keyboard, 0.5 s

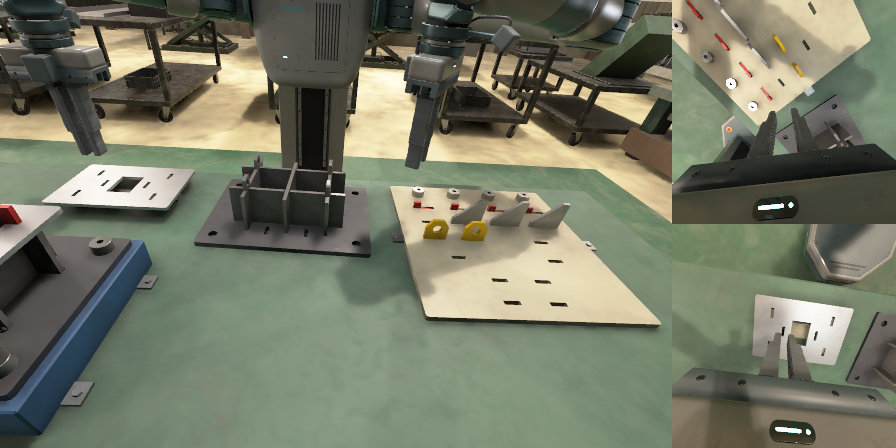R -435 266 561, 0 100 0, 100 0 0, 13. L 158 237 530, 0 100 0, -50 0 -87, 28. Camera 358, 4 60 80, 100 -6 0

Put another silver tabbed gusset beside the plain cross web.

L> d84 f26 s17 q20
